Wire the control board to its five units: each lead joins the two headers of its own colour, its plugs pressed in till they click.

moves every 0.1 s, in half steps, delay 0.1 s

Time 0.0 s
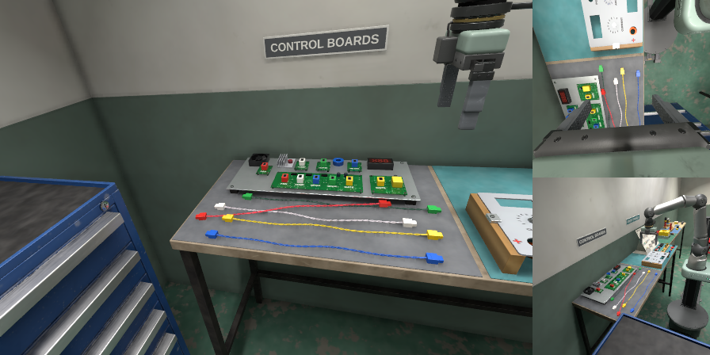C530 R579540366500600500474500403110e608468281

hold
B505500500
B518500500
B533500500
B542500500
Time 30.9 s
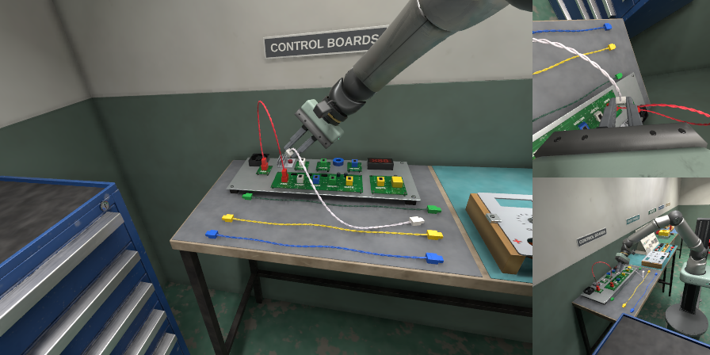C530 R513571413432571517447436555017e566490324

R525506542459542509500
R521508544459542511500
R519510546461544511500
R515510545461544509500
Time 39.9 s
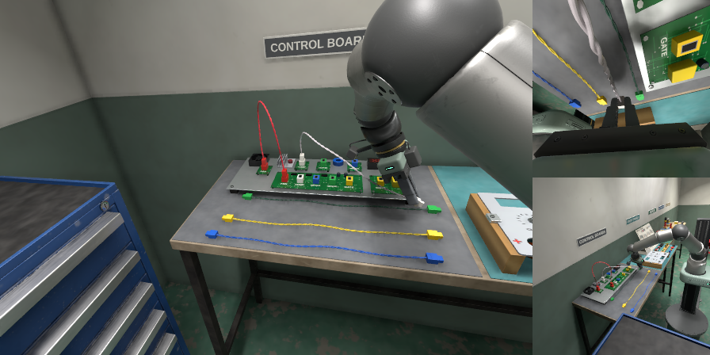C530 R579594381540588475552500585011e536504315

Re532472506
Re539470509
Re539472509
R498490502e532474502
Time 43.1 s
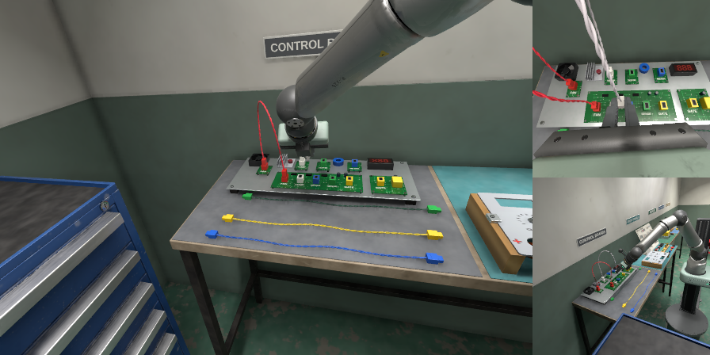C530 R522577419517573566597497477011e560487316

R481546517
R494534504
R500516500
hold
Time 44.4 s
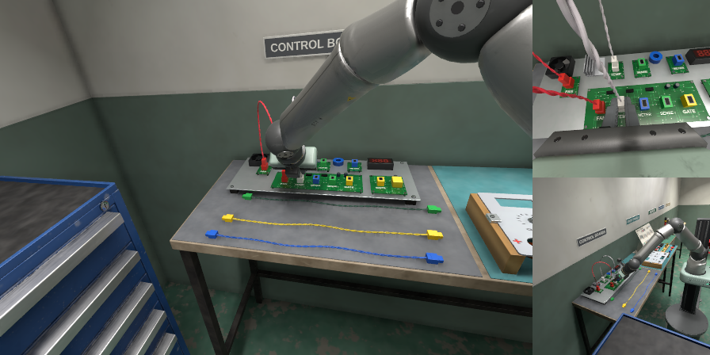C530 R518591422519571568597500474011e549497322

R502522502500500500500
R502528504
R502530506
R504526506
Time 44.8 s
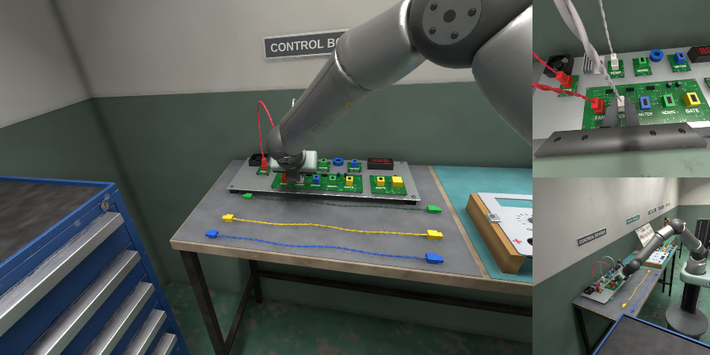C530 R518593422518570569597500474011e548498322

hold
hold
R502516504
R502508500
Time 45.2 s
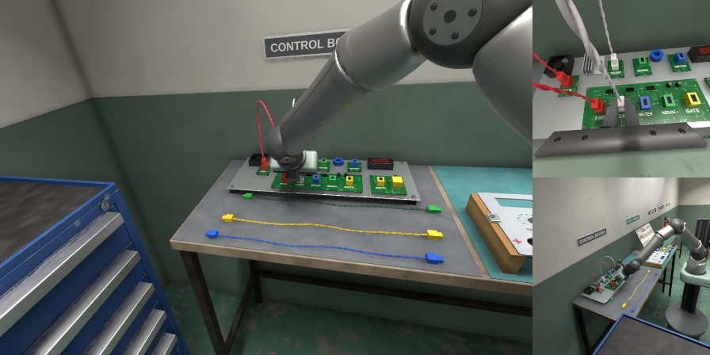C530 R518593422518570569597500474011e548498322

R502502500
R502500500498500500512
hold
R500498500
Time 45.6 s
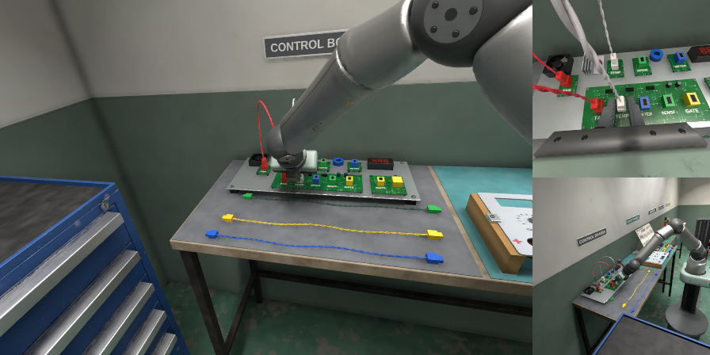C530 R518593422518571568597500474023e549498322

hold
R498496498
R497484488
R496470474
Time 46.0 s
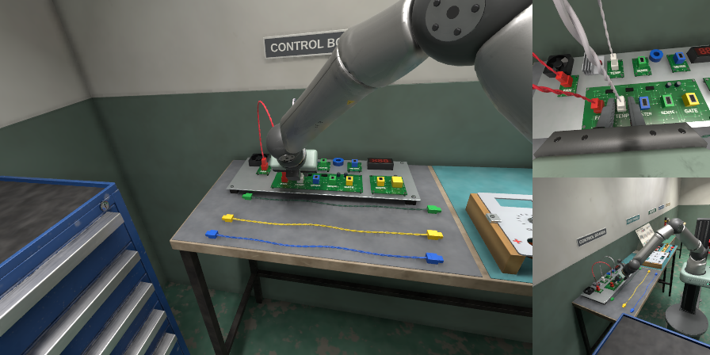C530 R518591421518571568597500474023e549497321

R505458458496498496500
R518452447493494491500
R540460445483488481500
R556474450472480470505
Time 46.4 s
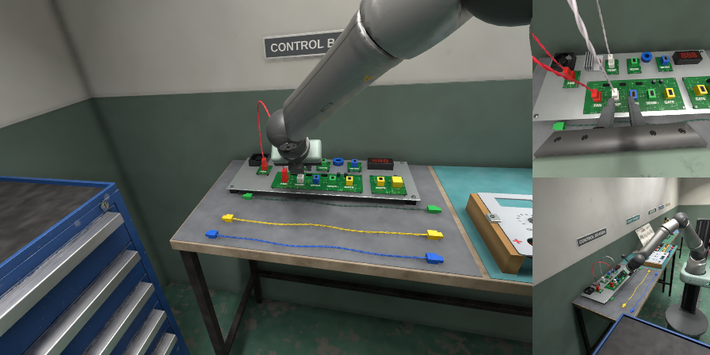C530 R522582410521574565597490480023e556487314

R561484461467476463500
R561490467465474463500
R558494472463474465500
R560496477461474465500
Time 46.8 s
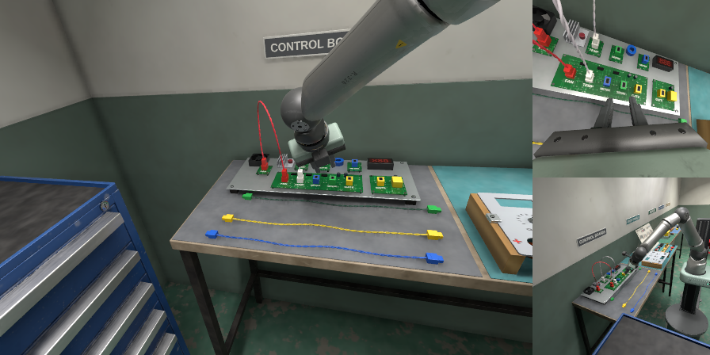C530 R534579403529581551594465502028e564484313

R558498478460472467500
R560498479458472471500
R562500479458472473500
R562502481458470475500
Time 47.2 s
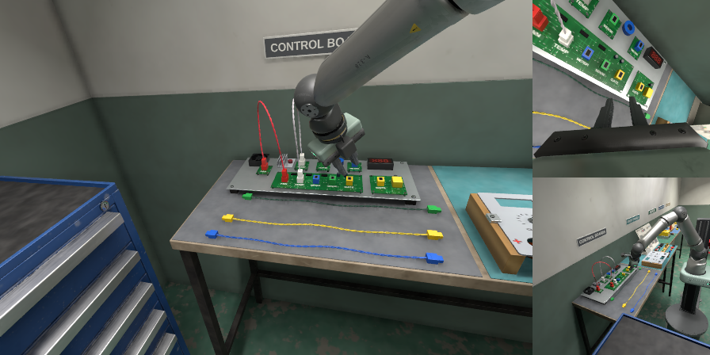C530 R549578397542586530577449539028e571483317

R562504483456470476500
R562506483454470478500
R562508483453470480500
R560508483453472482500
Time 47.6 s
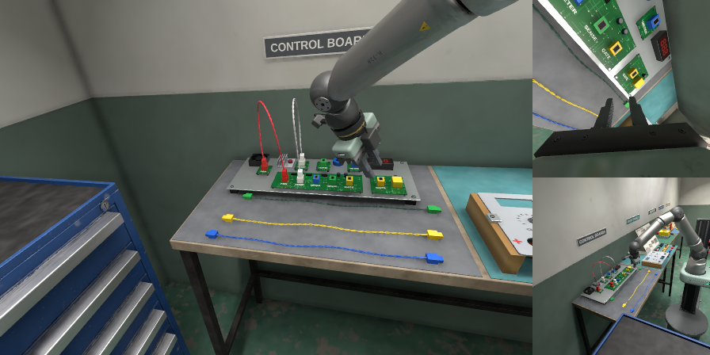C530 R561579393550586513559456568028e575484320

R561512485453472484500
R561518485453472486500
R566522483453474488500
R568528483457476491500
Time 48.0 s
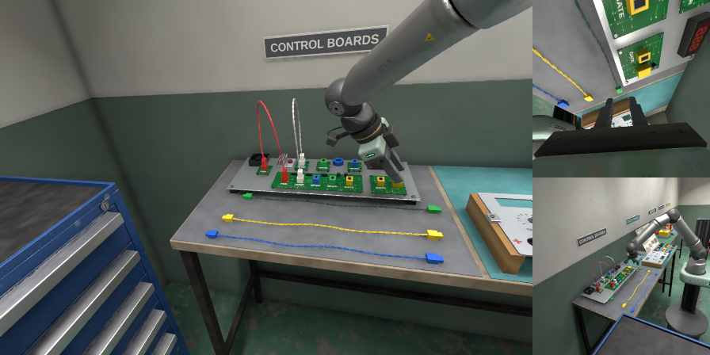C530 R577583389560580492535483592028e580488327

R568540483466482493500
R557550484480490496500
R537546491490496497500
R516536495
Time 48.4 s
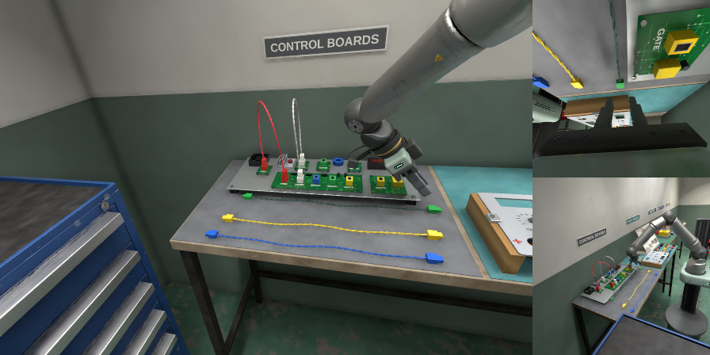C530 R589593386563576483526499597028e583492333

R504520500
hold
hold
R504510498
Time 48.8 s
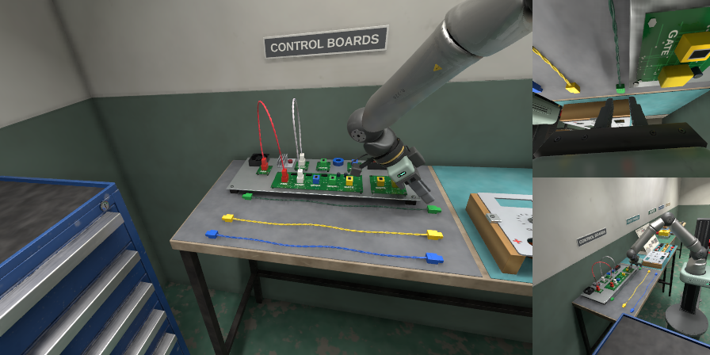C530 R590595386564575483526499597028e583493334

R508520499500500502500
R510526497
R512528497
R510524497
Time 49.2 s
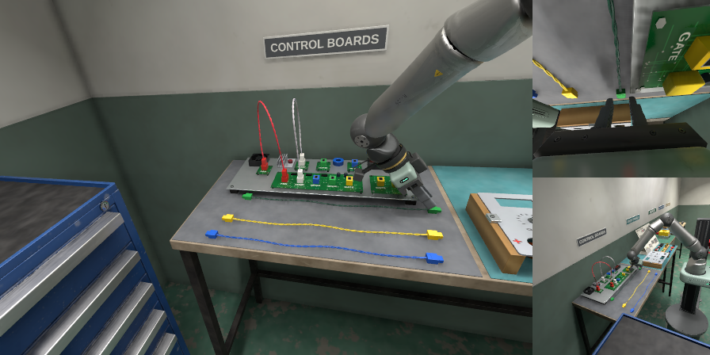C530 R592601385563576483526500597028e584495335

R508518499
R506510498
R504506500
hold
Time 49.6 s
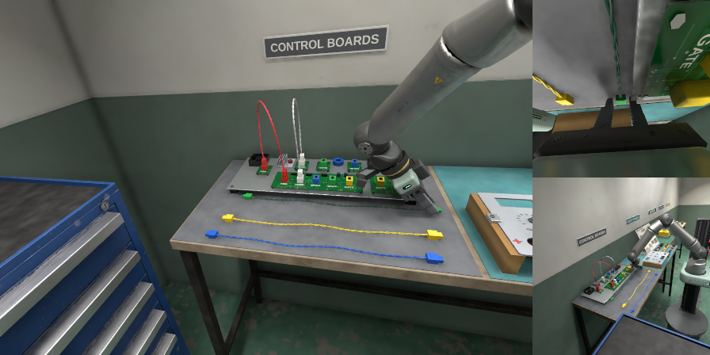C530 R593603385563576483526500597028e584495336

hold
R498500500500500500472
hold
hold
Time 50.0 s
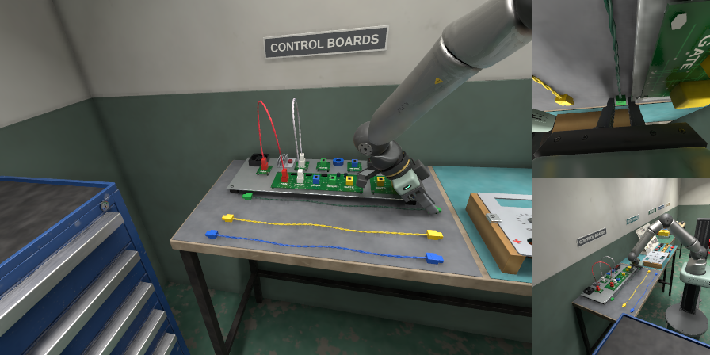C530 R593604385563576483526500597017e584496337

hold
R500498500
R498486500
R496472500
R496460502
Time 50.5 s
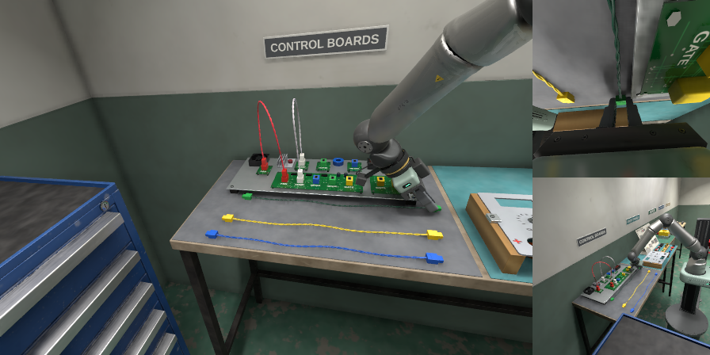C530 R592600385563576483526500597017e584494335

R496458502
R496474502
hold
R500500500
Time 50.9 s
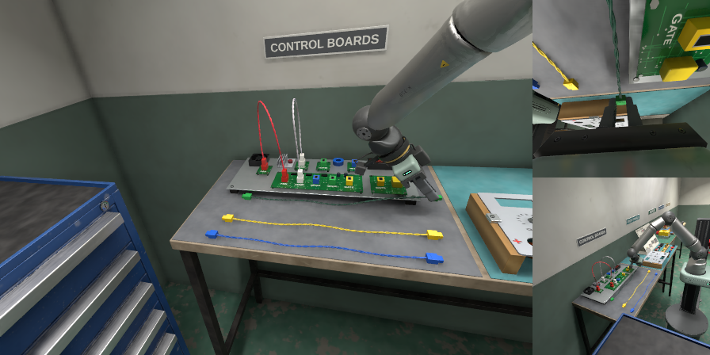C530 R592595385563576483526500597017e584492333

hold
R500496502
R501482508
R497466516500500502500
R478454530503500508500
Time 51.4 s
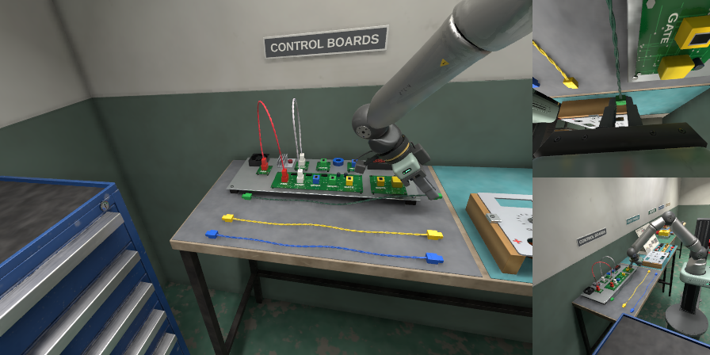C530 R592592386563576483526500597017e585491332

R457452543505500518500
R440460544507500535500
R432472543510500547500
R431480541512500553500
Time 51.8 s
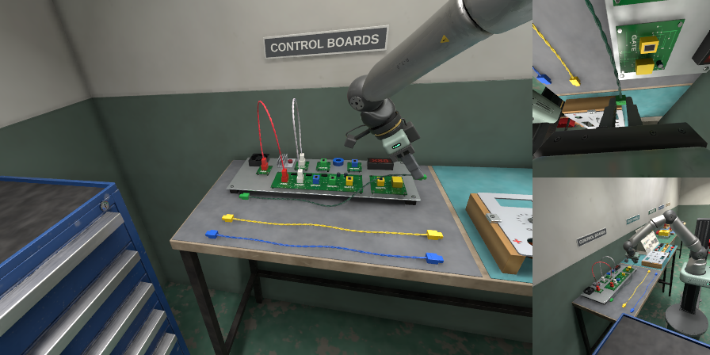C530 R583583394551585486526500597017e587489330

R431488541512500555500e558498504
R434490543512502555500e579510516
R438492549512502555500e586522523
R438496553514500557500e590536527
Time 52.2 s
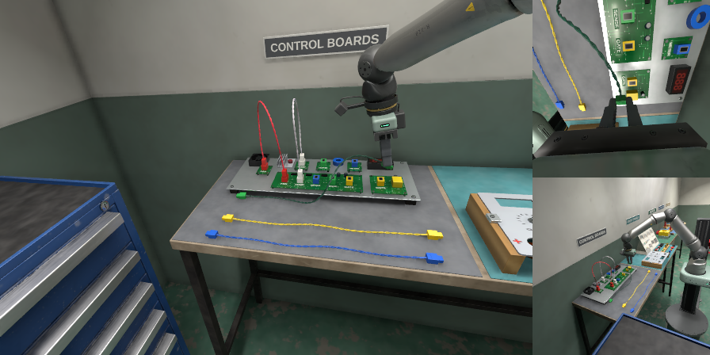C530 R568579404513599495526502597017e598489331

R444498556516500557500e596550532
R447498560516500555500e599566538
R451498564516500555500e597584544
R453500567516502555500e593604545
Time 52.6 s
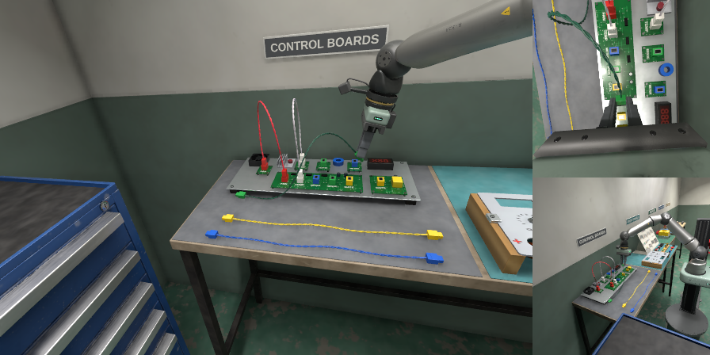C530 R555578416472596506525501597017e618500338

R457502569516502555500e581622546
R456504575514500551500e556638549
R456508577513500543500e526644550
R463520567508502529500
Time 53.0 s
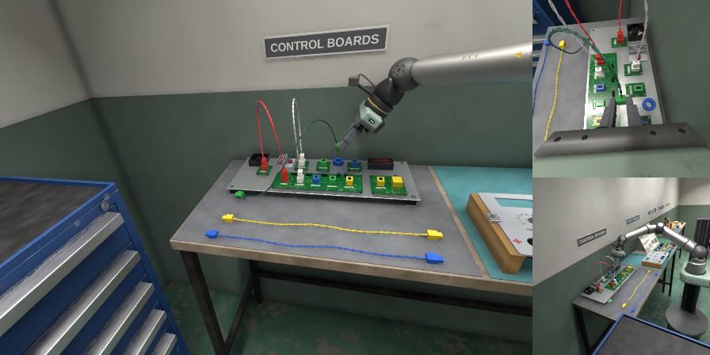C530 R545578434434573517525500597017e635533351

R472530552505502516500
R482536529
R493536511
R498520502
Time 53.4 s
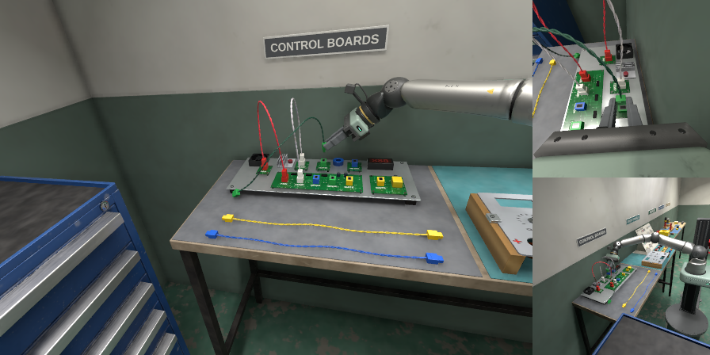C530 R539585444426565519525500597017e631544356

R500508498
hold
hold
hold
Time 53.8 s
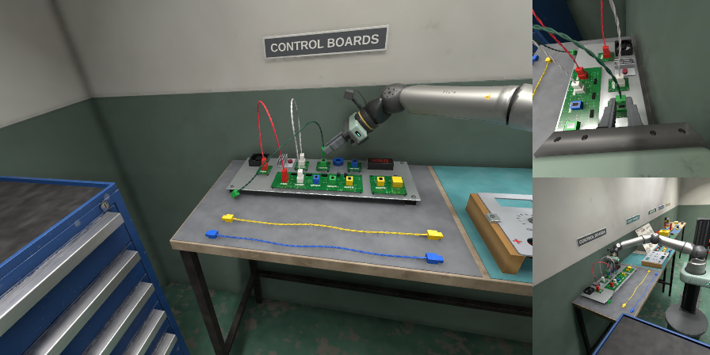C530 R539587444426565519525500597017e631544356

hold
hold
hold
hold
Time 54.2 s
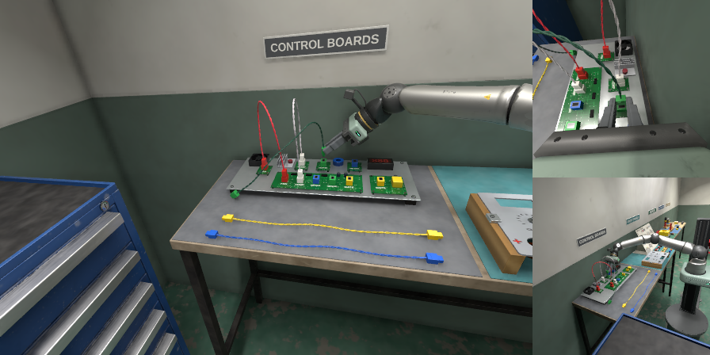C530 R539587444426565519525500597017e631544356

hold
hold
R500508500500500502500
R500516500
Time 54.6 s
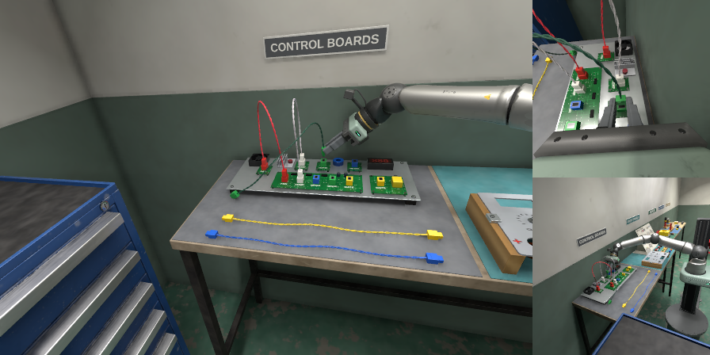C530 R539587444426565519525500597017e631545356

R500516500
R500512500
R500512500
R500514500
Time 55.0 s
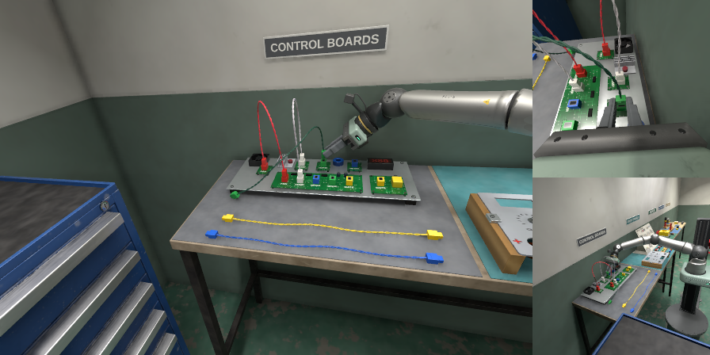C530 R539590444426564519525500597017e632547356

R498518500
R498522500500498500500
R496528502
R494532504
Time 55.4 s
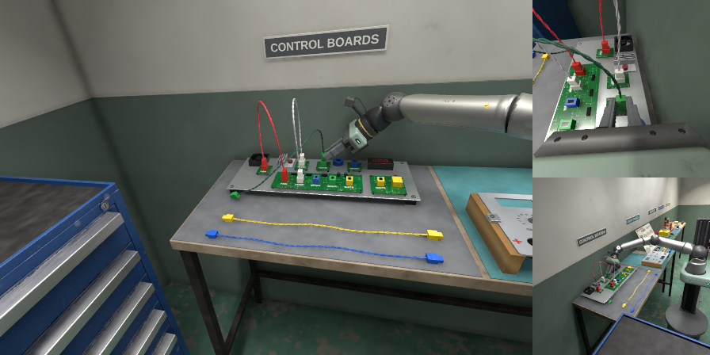C530 R539592443425563519525500597017e632548356

hold
R494524504
hold
hold
